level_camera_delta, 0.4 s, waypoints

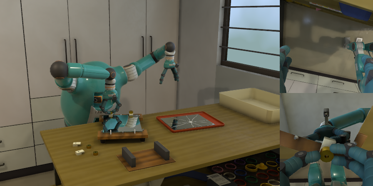R -171 577 1721, 0 100 0, -89 0 -46, 16, tips 0 -18 129, 12 14 131, -12 16 131. L 204 469 2119, 0 100 1, -79 0 -61, 126, tips 0 75 145, 12 -74 147, -12 -74 147. Base. Camera 640, 0 26 97, 100 0 0

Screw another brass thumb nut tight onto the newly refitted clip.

R499500503501603499485t500507497i500494497m500491496 L499500501 B500500500
